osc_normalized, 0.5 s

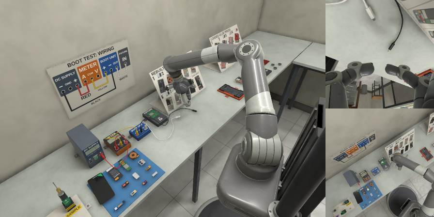R 503 -327 944, -31 -19 -93, 38 -92 6, 21, tips 0 -23 158, 30 124 158, 0 21 160, -30 125 157. Base. Camera 84 592 1721, 43 -64 -63, -85 -52 -6

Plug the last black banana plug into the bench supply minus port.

[-0.029, -0.356, -0.326, -0.011, -0.023, -0.358, 0.72, 0.000, 0.000, 0.000, 0.000, 0.000, 0.000, 0.000, 0.000, 0.000, 0.000, 0.000, 0.000, 0.000, 0.000, 0.000]
